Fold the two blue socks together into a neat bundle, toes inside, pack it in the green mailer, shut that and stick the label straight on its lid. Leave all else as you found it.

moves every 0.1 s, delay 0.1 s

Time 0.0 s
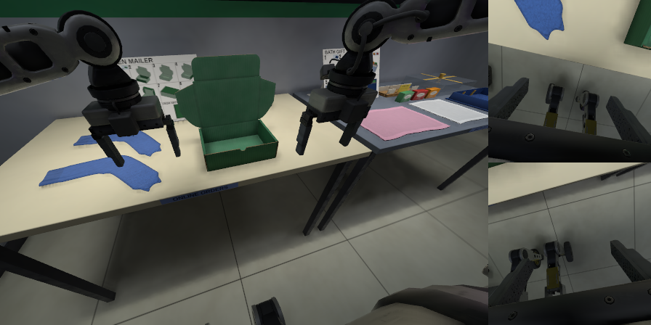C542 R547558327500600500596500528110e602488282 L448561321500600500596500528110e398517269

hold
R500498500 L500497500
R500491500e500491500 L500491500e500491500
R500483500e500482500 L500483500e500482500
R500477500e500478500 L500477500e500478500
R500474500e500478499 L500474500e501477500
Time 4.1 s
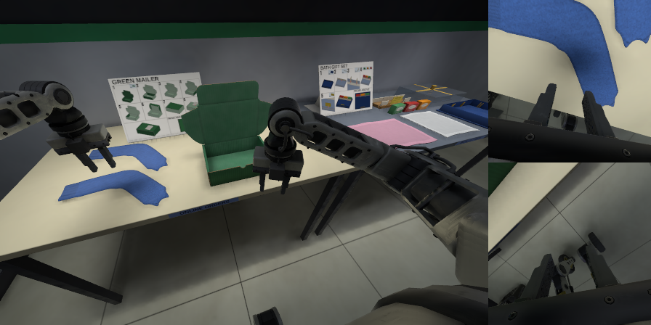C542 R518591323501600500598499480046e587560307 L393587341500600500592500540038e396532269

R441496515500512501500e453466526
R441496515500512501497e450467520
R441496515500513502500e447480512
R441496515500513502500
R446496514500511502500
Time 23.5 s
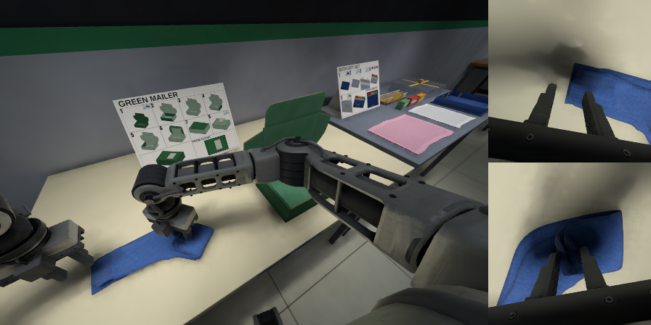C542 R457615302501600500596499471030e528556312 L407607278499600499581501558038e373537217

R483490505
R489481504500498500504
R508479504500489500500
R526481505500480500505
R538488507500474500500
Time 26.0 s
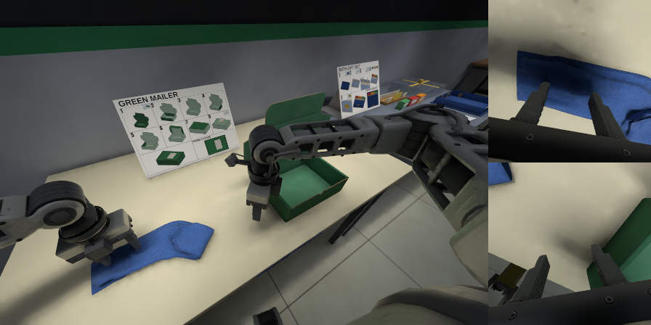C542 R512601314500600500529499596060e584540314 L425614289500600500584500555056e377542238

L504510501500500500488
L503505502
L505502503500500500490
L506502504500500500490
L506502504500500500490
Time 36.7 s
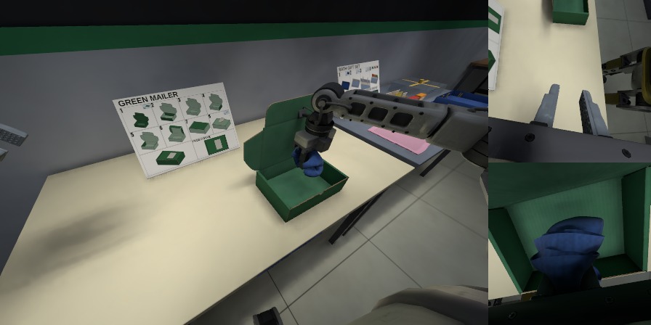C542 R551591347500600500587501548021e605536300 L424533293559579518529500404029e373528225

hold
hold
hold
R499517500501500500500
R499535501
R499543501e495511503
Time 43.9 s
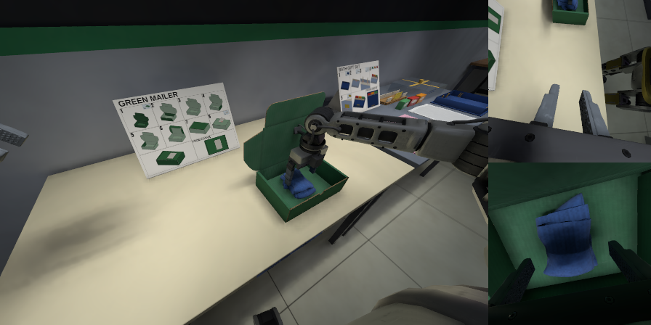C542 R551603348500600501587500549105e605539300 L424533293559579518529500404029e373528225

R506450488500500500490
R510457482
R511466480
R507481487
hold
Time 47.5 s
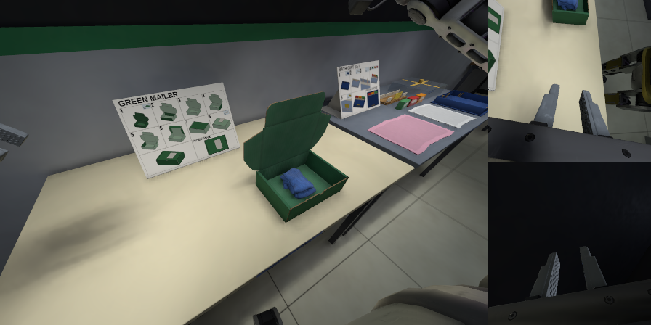C542 R543468374440455566468439428030e616526287 L424533293559579518529500404029e373528225

R503526514467496514500e502483492
R497536511461494514500e501486494
R491540504459493513500e499493499
R485545497459492511500e498497502
R481547489459491509500e498496502
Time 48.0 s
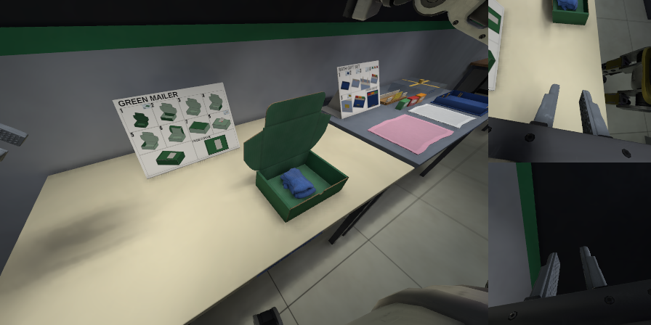C542 R543483380441489580493402481030e617518284 L424533293559579518529500404029e373528226

R479548480458491507500
R478549471457491505500
R479548462457491501500
R481546454458491498500
R485544447459491494500
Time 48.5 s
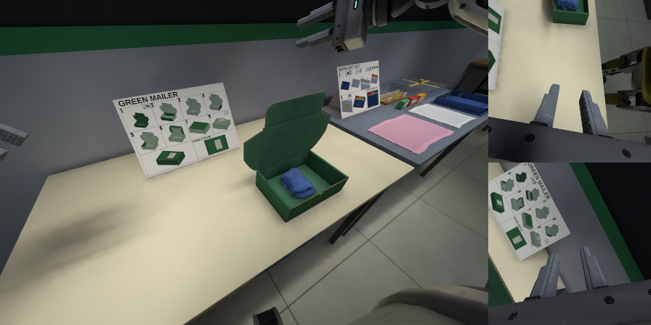C542 R532510367428539557501418557030e615516286 L424533293559579518529500404029e373528225

R490540441459490491500e495492504
R497535436460489488500e495491504
R503528437463489486500e495494505
R507519449471491486500e495494505
R507511465481493489500
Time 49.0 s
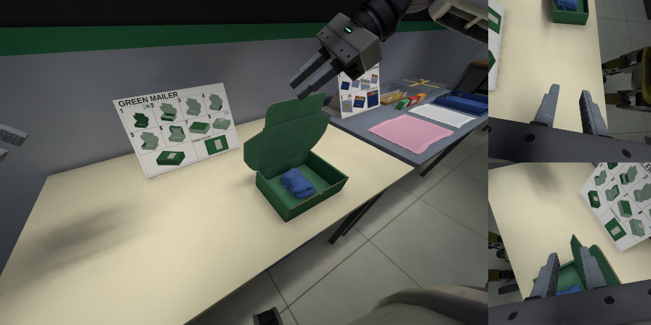C542 R528530335433574500478481596030e613514288 L424533293559579518529500404029e373528225

R504505482491496495500
R501502495497499499500
hold
hold
hold
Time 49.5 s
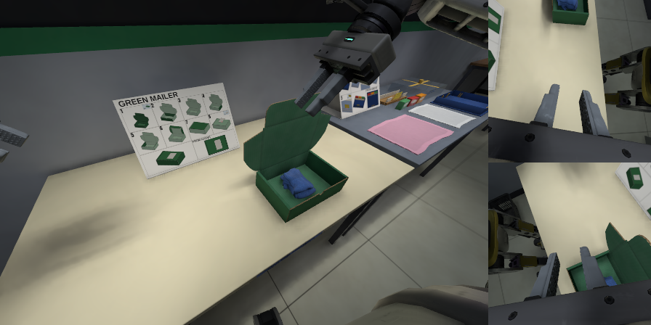C542 R530533326441579482471500596030e612513289 L424533293559579518529500404029e373528225

hold
B499500502
B498500507
B497500513
B495500520
B493500526
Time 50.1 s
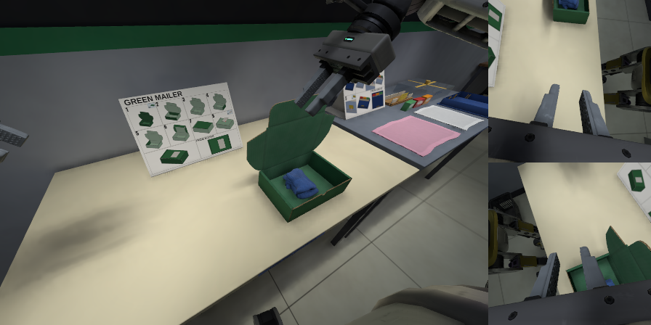C542 R530533326441579482471500596030e613513288 L424533293559579518529500404029e373528226

B492500532
B490500537
B489499542
L500500499 B487499548
R500500500 L500500499 B486499554
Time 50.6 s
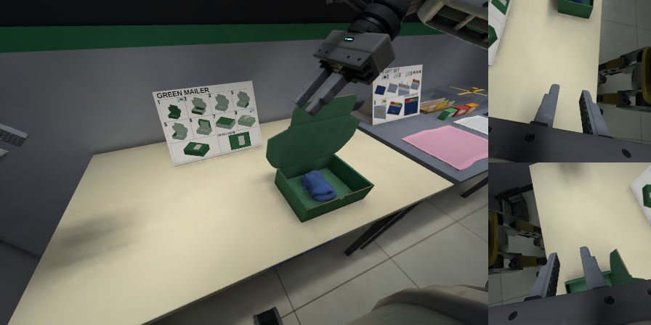C542 R530533326441579482471500596030e613513287 L424533293559579518529500404029e373528228

R499499500 B485499558
B484499562
R500500500 L500500500 B483499566
B482499570
B481499573
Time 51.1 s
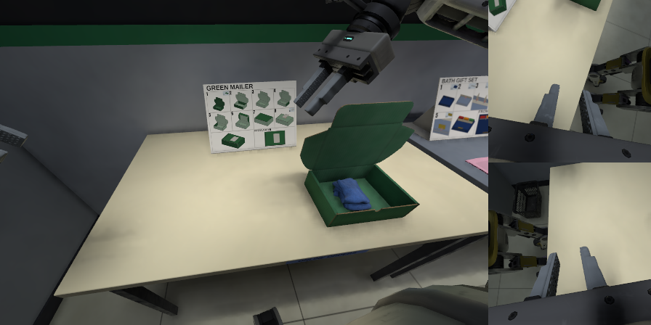C542 R530533326441579482471500596030e614513287 L424533293559579518529500404029e373528229

B480499576
B479499579
R500500500 B479498581
B479498582
R500500500 L500500500 B479498583
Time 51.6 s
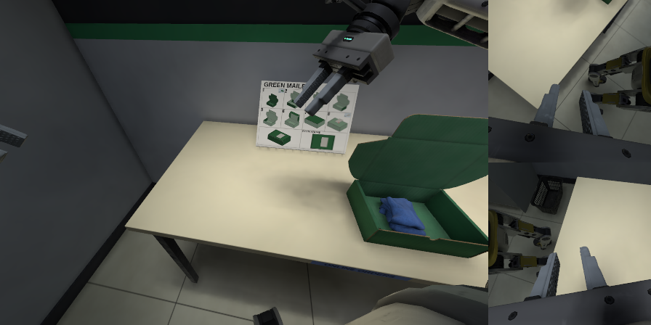C542 R529533326441579482471500596030e614513287 L424533293559579518529500404029e373528230

B478498584
B478498584
B478499584
B479499583
B479498581
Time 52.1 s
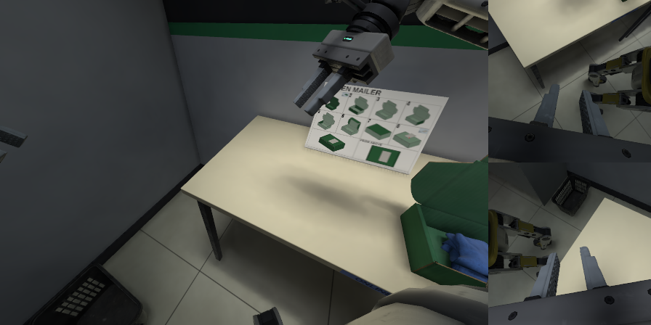C542 R529533326441579482471500596030e614513287 L424533293559579518529500404029e373528230

B479498580
B480499578
B481499575
B481499572
B482499568
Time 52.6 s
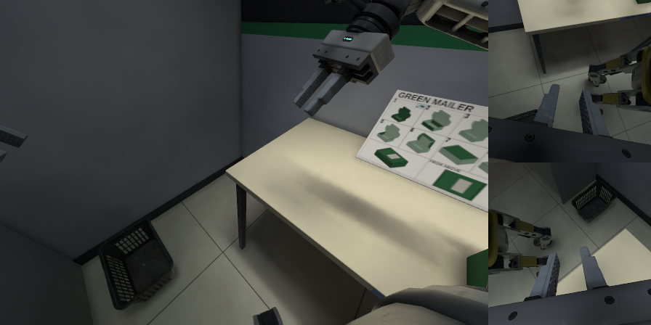C542 R529533326441579482471500596030e614513287 L424533293559579518529500404029e373528229

B483499564
B484499560
B485499556
R501500500 B487499551
B488499546
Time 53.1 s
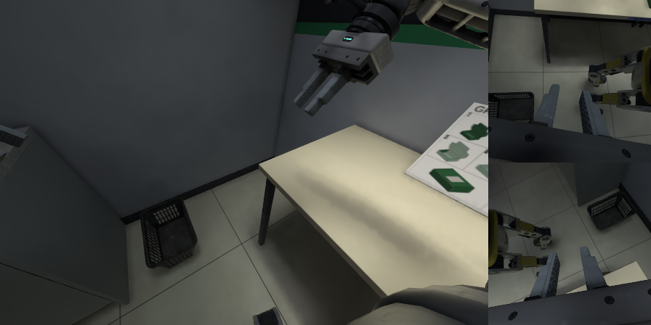C542 R529533326441579482471500596030e613513288 L424533293559579518529500404029e373528228

L501500501 B490500541
B491500535
R500500500 B492500529
R501500500 B494500523
B496500517
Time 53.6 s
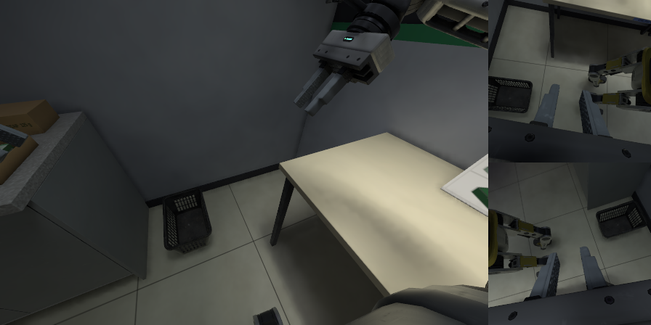C542 R530533326441579482471500596030e613513288 L424533293559579518529500404029e373528227

L500500501 B497500510
L501500501
R501500500 B497500496
B491500487
B483500477
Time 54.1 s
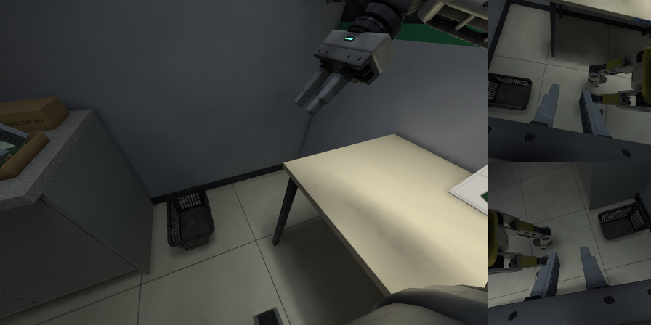C542 R530533326441579482471500596030e612513289 L424533293559579518529500404029e373528225

B476501467
B470501458
R501500499 L500500500 B464501450
L501500500 B459502443
B454503436
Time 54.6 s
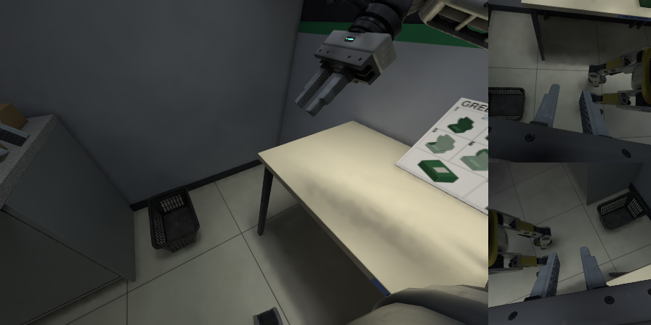C542 R530533326441579482471500596030e610513293 L424533294559579518529500404029e373528225

B450503430
L500500500 B447504426
B445504423
B444504421
B443504421
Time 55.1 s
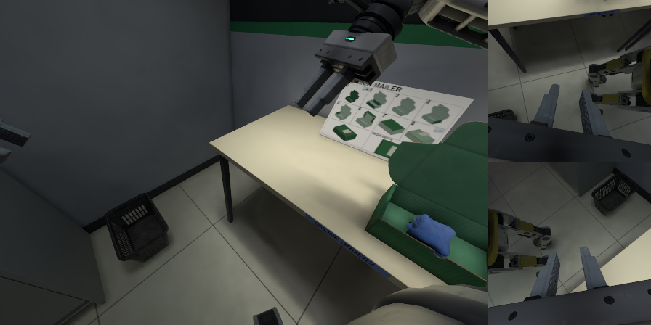C542 R530533326441579482471500596030e609513295 L424533294559579518529500404029e372528225

R500500500 B444504421
B446504423
B448504427
B451504431
B455503437
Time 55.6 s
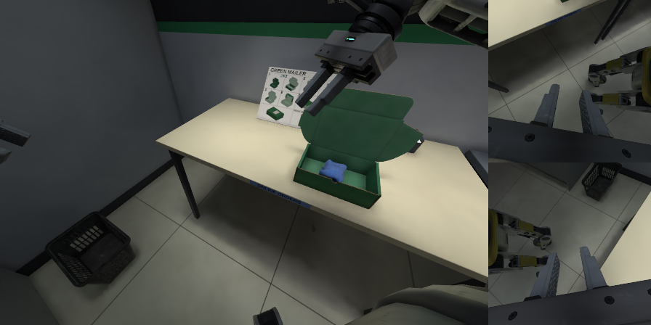C542 R530533326441579482471500596030e610513294 L424533294559579518529500404029e372528225

B460502443
B465501451
L499500500 B471501459
B478501469
R498500501 B485500478
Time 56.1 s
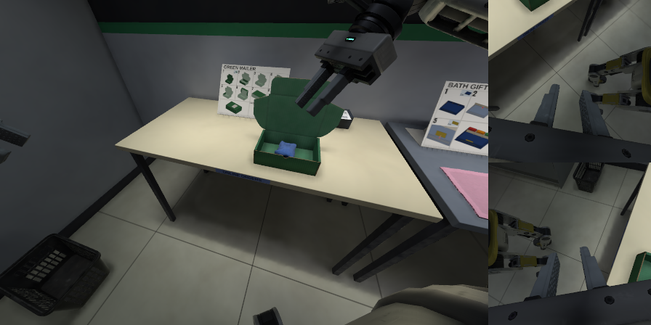C542 R530533326441579482471500596030e611513291 L424533294558579518529500404029e373528226

B491500488
L499501500
hold
hold
hold
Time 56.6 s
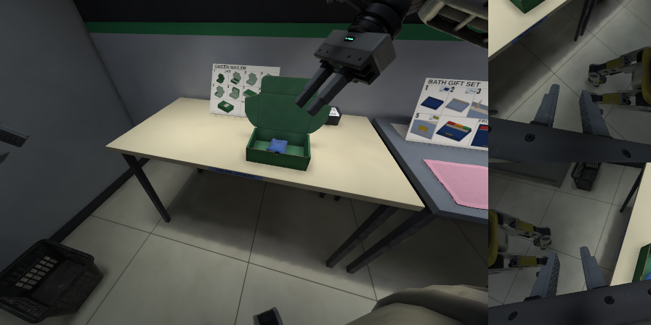C542 R530533326441579482471500596030e612513289 L424533293559579518529500404029e374528225

hold
hold
hold
B502500497
B508500488
B517500475
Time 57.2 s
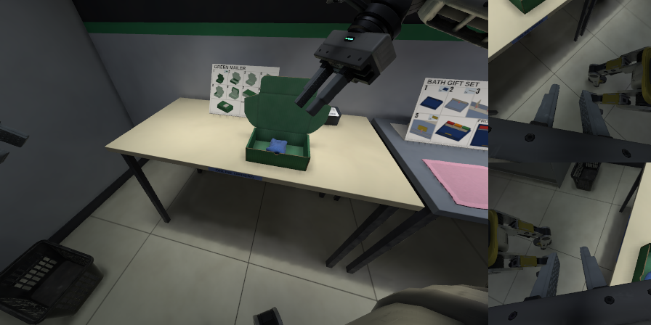C542 R530533326441579482471500596030e612513289 L424533293559579518529500404029e373528225

B527499461
R501501502 L501501502 B535498448
B541498439
L501500501 B546497432
R500500500 L500500501 B548497428
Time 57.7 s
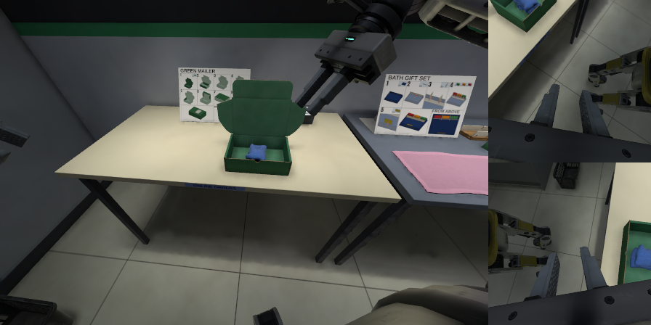C542 R530533326441579482471500596030e611513289 L424533294559579518529500404029e374528220

B549497427
B547497430
B544497435
B538497442
B531498452
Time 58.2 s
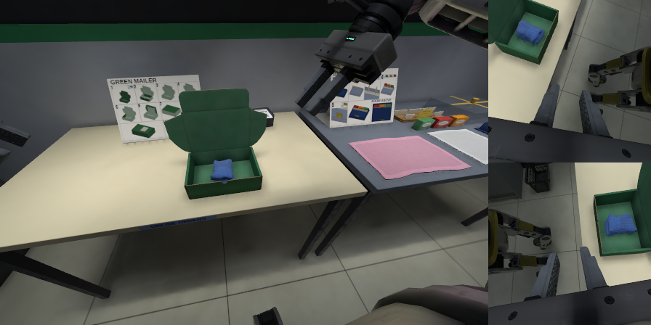C542 R530533326441579482471500596030e611513289 L424533294559579518529500404029e374528220

B523499465
B514500478
L499499498
R499499499
hold
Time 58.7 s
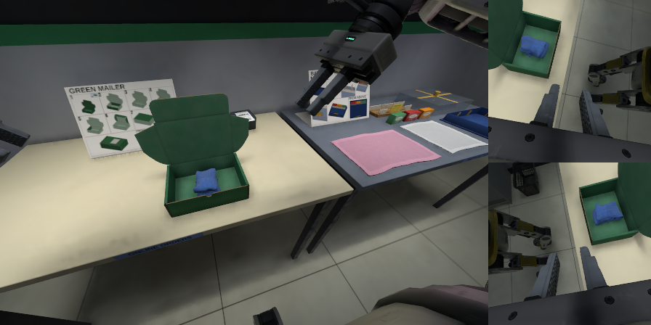C542 R530533326441579482471500596030e612513288 L424533293559579518529500404029e373528226

hold
L500501501
hold
hold
hold
R495508513500502500500 L498508515500499500500
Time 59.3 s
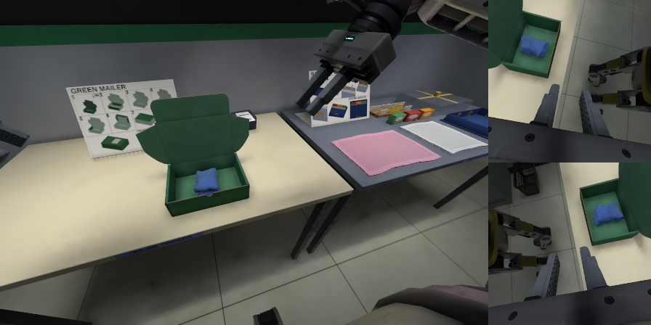C542 R530533326441579482471500596030e612513289 L424533293559579518529500404029e373528225

R490516527500503501500 L496516530500497499500
R486522536499504501500 L495522539500496498500
R485523538499504501500 L495523542500496499500
R485523539500505501500e480498520 L495523543501496499500
R485524540500505502500e479498519 L494524543501496499503
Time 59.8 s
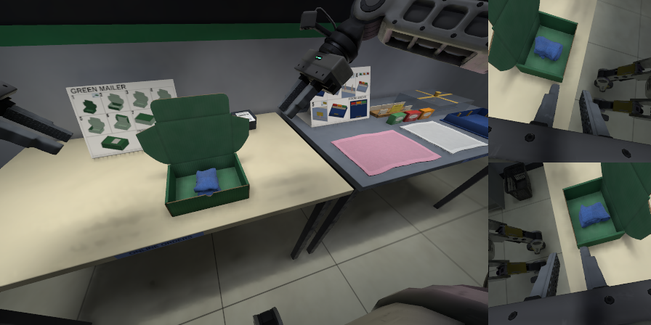C542 R524543342439578485477501597030e606513296 L422543311559578521534499406029e375531235

R485524539500505502500 L494524543501496499500
R485523539500505501500 L494523543501495499500e511506526
R485523540500505501500 L495523543500495498500e513503527
R485524539500505501500 L494523544500496498500
R485524539500505501500 L494523544501496499500
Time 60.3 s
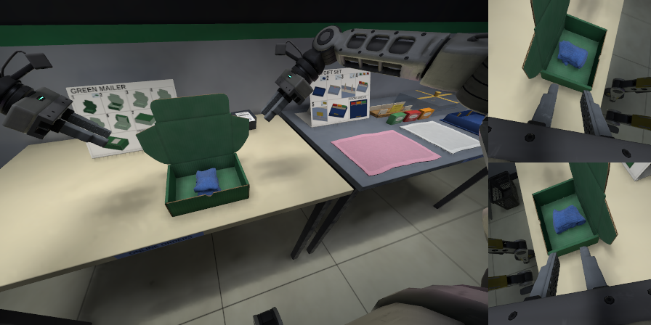C542 R515556364436576490486502599030e592514308 L419556335560576526541498409032e381534250

R485523539500505501500 L495523543501495499500
R486520535500505501500 L495520538501496499500
R489517528500504501500e470520513 L495516532501497500500
R494509516 L497509519501498500500
hold
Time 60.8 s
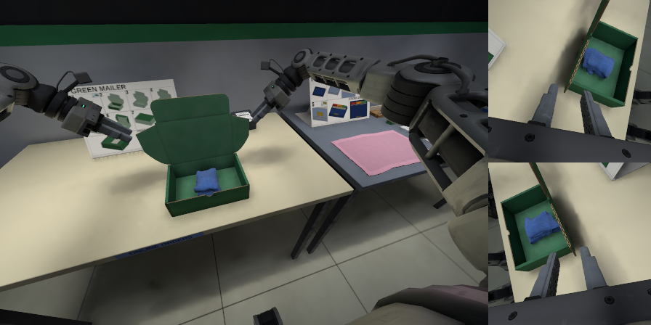C542 R508567381434575494493502600030e574524318 L416567355559575530547498412032e394537267

R500499500
L500499500500499500500
hold
L500500500
hold
Re501505500
